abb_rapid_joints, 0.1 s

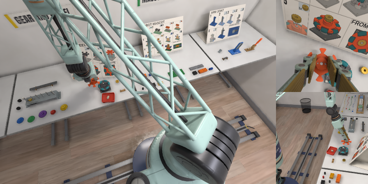R joints -33 52 123 -141 20 -7, 698 340 129, 41 1 -91, 0 -100 -1, 32. Torso joints 256. Camera 44 189 919, 47 -16 -87, -32 -95 0
MoveAbsJ [-32.6,51.8,122.8,-140.7,20.1,-6.9], vmax, fine, tool0;
g_MoveTo 32.3;
Set_torso [256.3];

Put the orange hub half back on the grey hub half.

MoveAbsJ [-29.9,51.4,126.7,-146.8,22.5,-3.0], vmax, fine, tool0;
g_MoveTo 23.5;
